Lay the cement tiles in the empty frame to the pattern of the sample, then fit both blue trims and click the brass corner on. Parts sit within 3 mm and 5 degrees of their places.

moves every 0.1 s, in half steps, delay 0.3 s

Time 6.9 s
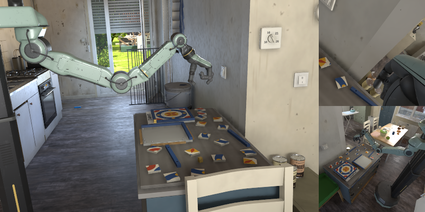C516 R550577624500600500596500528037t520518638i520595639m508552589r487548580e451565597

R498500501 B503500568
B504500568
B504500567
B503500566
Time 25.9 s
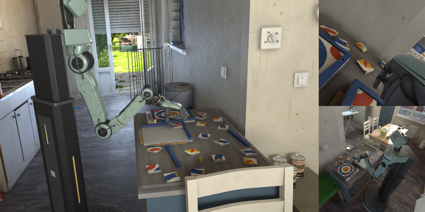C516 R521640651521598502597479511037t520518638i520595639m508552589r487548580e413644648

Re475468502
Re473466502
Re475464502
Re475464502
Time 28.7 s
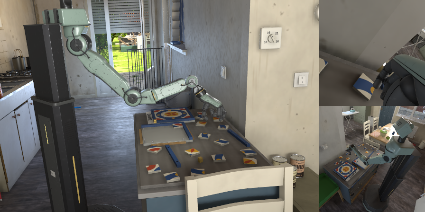C516 R575637647499600500596501472037t520518638i520595639m508552589r487548580e459598650

R525512498
hold
R502502499
hold
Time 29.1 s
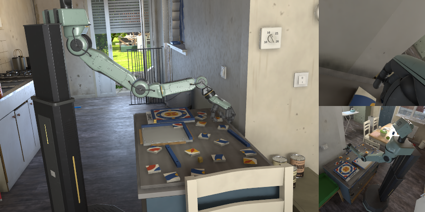C516 R586640646499600500593501464037t520518638i520595639m508552589r487548580e470586651

hold
R498522501499500498500
R496542501
R496540501499500498500
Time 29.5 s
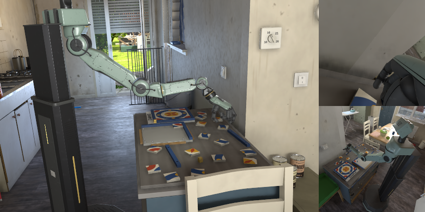C516 R587641646500600500593500464037t520518638i520595639m508552589r487548580e471585651

R500526500t500501497i500498497
R500518500t502505491i502495492
R498516501t502508492i502492493
R500512500t501508496i501496498
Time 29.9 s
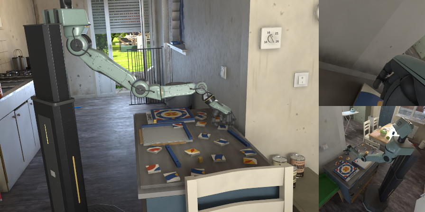C516 R586648646501600500593499464036t520518638i520595639m508552589r487548580e470586651

R500506500t499501503i500498502m500500499r500500499
R500506500t499502503i500495501m500500497r500500497
Rt499505502i500492500m500500496r500500496
Rm500500496r500500496
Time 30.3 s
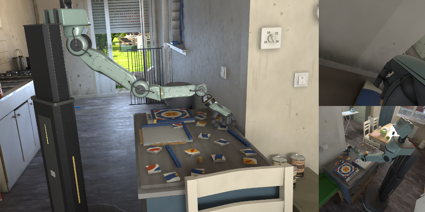C516 R586650646502600499593498464031t522522631i522592633m508552589r487548580e470586651

Rt500507498i501493497m500500496r500500496
Rm500500496r500500497
Rm500500496r500500497
R498506501m500500496r500501497
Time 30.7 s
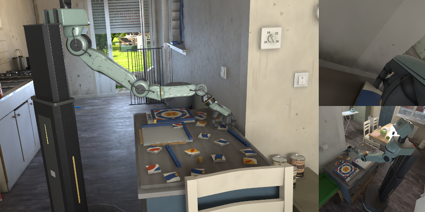C516 R587650646502600500593498464031t521521633i521590634m508552585r487548575e470585651

R498490501
R497474499m500500497r500501497
R489456497500498500500
R473450496500496500500m500501498r500501498
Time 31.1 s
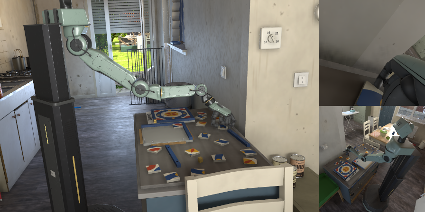C516 R586650646501600500593499464031t521522632i521591633m508552580r487549571e470586651

R456456495500492500500
R445464492501490502500m500501498r499502499
R434474490501488502500
R420486488501484502500
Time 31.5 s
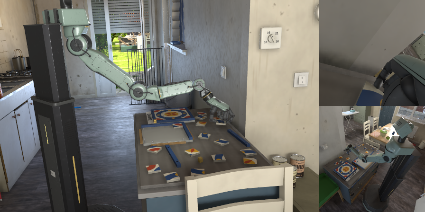C516 R582641646502600499594498466031t521522632i521591633m508553577r487550568e467590651

R405498486501482504500
R396500485501480504500
R390500485501480502500
R388502485501480502500
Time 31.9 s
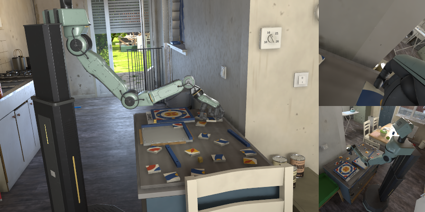C516 R567636643502600500597498476032t521522632i521591633m508554575r486552568e455601648

R388502485501478502500
R390502483501478502500
R392502484501480504500
R399510486501482504500
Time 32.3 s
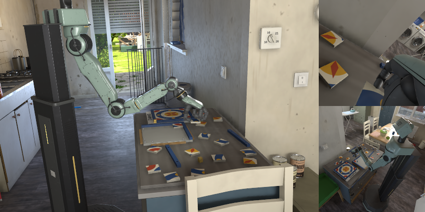C516 R543636640502600500600498491032t521522632i521591633m508554575r486552568e436613646

R414518488499484503500
R441520492499488503500
R463516495501492502500
R484510497
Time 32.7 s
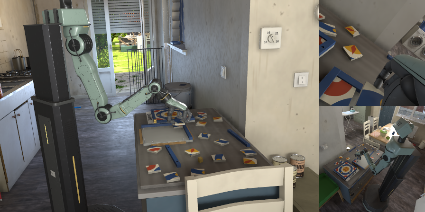C516 R520638637501600500600499506032t521522632i521591633m508554575r486552568e417620645

R496504499
hold
R500500500501500502500
hold
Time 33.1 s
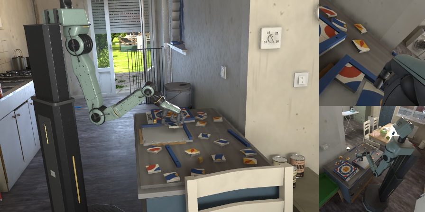C516 R514641636501600500599499510032t521522632i521591633m508554575r486552568e408622645

R500502500
R498516501499500498500
R499530503501500496500
R499528503501500496500
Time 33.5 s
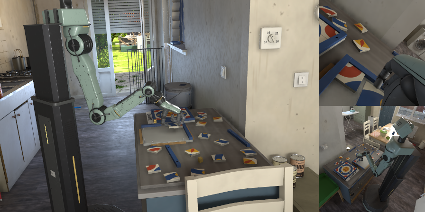C516 R514641636500600500599500510032t521522632i521591633m508554575r486552568e409622645

R501518502
R499510504
R499504504t500505500i500495499
R499498504t500502500i500498500
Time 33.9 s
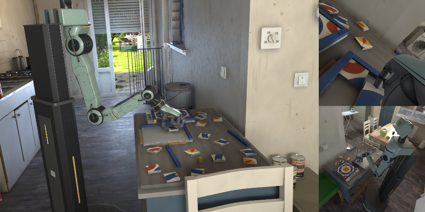C516 R513646636502600501599497510032t521522632i521591633m508554575r486552568e406623646

R499494503t500500501i500500501
R500492500t500499501i500501501
R499492498501500496500t499499502i500501502
R499490496501500485500t499499503i499501503
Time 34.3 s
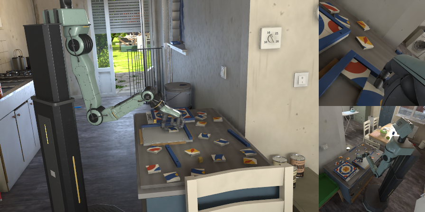C516 R513646637503600501599497510032t521521632i521591633m508554575r486552568e405623646

R496488495502498474500t499499503i499502504m500499503r500499502
R501490496502498474500t500499502i499502503m500499507r500498506
R508494499502500480500t500498502m500501508r500499506
R522498503m500500507r500499507
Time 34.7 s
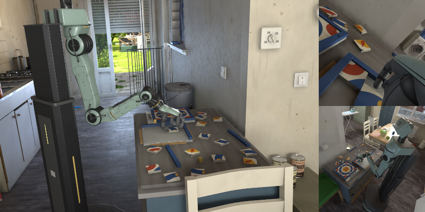C516 R514644637510599501599490511035t520520635i521593636m508554575r486552568e403623647

R533502504t499499501m500499506r501499505
R535500505t500500501m500499504
R531500505
R520500502t501500500
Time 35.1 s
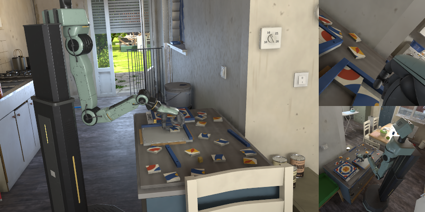C516 R517643637522598502597478511038t520517637i520595638m508553585r486550576e397623648

R513500502
Rt501501499
hold
hold
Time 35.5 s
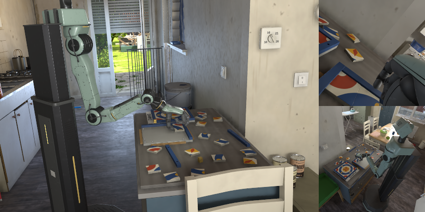C516 R523643637521598502597479511038t520517638i520595638m508552588r487549578e403623647

R498488501
R496476501
R503470510500496506500t500501500
R516472524499490515500m500500501r500499501
R536482547496484520500r500499502
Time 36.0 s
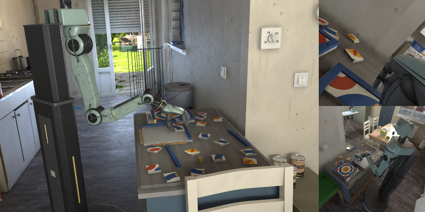C516 R523642638521598502597478511037t520517637i520595638m508552588r487549578e404623646

R554494569496476520500m500500502
R566498588495468518500t500499500m500500501
R572498601495464516500
R572498605497464509500
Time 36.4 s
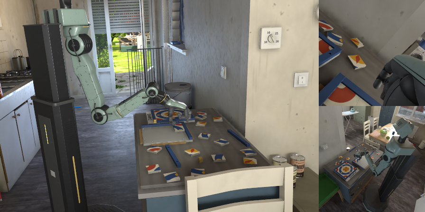C516 R526637643512599502598488518037t520518637i520595638m508552588r487548579e414621645

R571498603501464502500
R570498601502464499500
R570500601501464497500
R563510593501466497500
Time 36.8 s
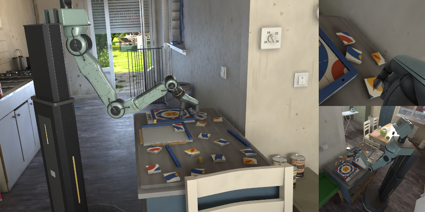C516 R541637664500600500591500542037t520517637i520595638m508552589r487548580e437613649

R555518579501472497500
R539520555503482497500
R523516533503488497500
R509510514
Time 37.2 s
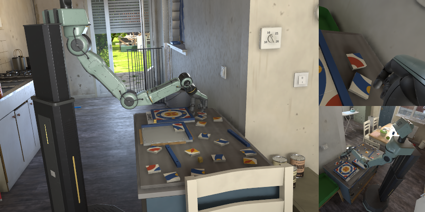C516 R556638686499600499576501565037t520517637i520595638m508552589r487548580e454601655

hold
R499500498
hold
hold
